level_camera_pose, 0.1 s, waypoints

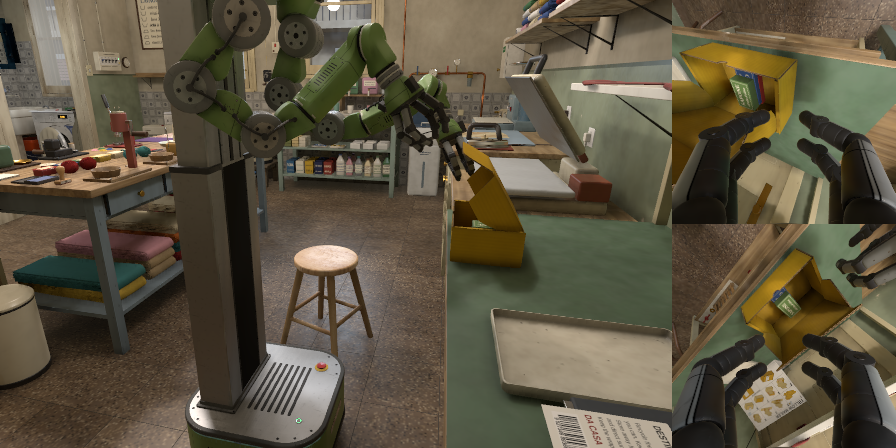R 217 130 981, 59 79 -16, 70 -40 59, 41, tips 19 -29 147, 18 29 147, -18 29 147, -18 -29 147. L 348 245 1139, 33 82 -48, 25 41 88, 32, tips 19 24 147, 18 -24 147, -18 -23 147, -18 24 147. Base. Camera 1218, 0 33 94, 100 0 0
R554533495559579484570460559041t500500500i500500500m500500500r500500500 L587561535533582452525541588032t500500500i500500500m500500500r500500500 B500500500

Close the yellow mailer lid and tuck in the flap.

R568530497552584484583455534042i500500501r500501499 L591569530504583444523554581032m500499500
